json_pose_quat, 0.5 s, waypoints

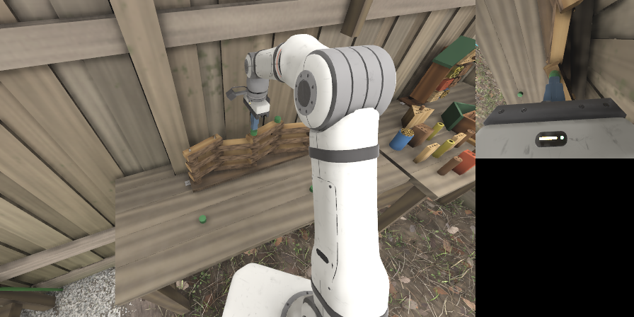R 586 274 237, 0 0 -100, 79 61 0, 0. Base. Head 16 48. Camera 0 172 713, 64 18 -74, 27 -96 0
{"arm": {"position": [0.586, 0.274, 0.237], "rotation": [0.003, 0.443, 0.896, 0.000], "gripper": 0.000}, "base": [0.000, 0.000, 0.000], "head": [0.276, 0.838]}

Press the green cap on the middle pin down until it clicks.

{"arm": {"position": [0.586, 0.274, 0.226], "rotation": [0.003, 0.443, 0.896, -0.001]}, "head": [0.274, 0.838]}
